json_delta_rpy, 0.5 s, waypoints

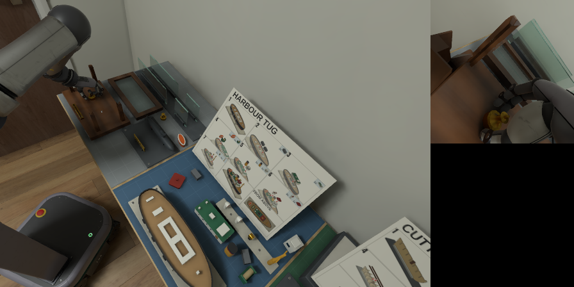R 464 -49 839, 0 0 -100, 84 -54 0, 33, tips 12 16 104, 20 62 105, 5 62 105, -8 34 55. Base. Camera -81 -680 1565, 60 9 -80, 34 -93 15

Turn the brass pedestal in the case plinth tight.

{"arm": {"position": {"x": -1.7, "y": -0.6, "z": 0.6}, "rotation": {"roll": 0.0, "pitch": 0.1, "yaw": 43.4}, "thumb": {"thumb_x": -0.2, "thumb_y": 0.3, "thumb_z": 0.0}, "index": {"index_x": 0.0, "index_y": 0.1, "index_z": 0.0}, "middle": {"middle_x": 0.0, "middle_y": 0.1, "middle_z": 0.0}, "ring": {"ring_x": 0.0, "ring_y": 0.0, "ring_z": 0.1}}, "base": {"forward": -0.1, "left": -0.2, "turn_left": 0.0}}
